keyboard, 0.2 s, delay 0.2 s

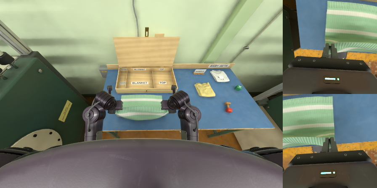R 169 572 255, 0 97 23, 100 0 1, 6. L -163 572 252, 0 97 23, 100 0 1, 7. Base. Head 0 57. Camera 786, 0 84 54, 100 0 0

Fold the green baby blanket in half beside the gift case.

R> f3 s16 z2 L> f3 s17
